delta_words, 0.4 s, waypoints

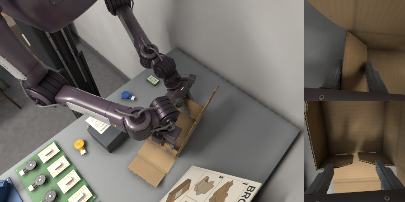R 24 674 264, 0 100 0, 85 0 -53, 73. L 143 703 417, 51 79 -34, -56 1 -83, 39. Base. Camera 749, -1 84 54, 100 2 0

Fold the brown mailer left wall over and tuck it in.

R left 2 down 9 away 1 tipaway 0 open 1 L right 3 down 2 away 1 tipaway 0 close 10 B500500500
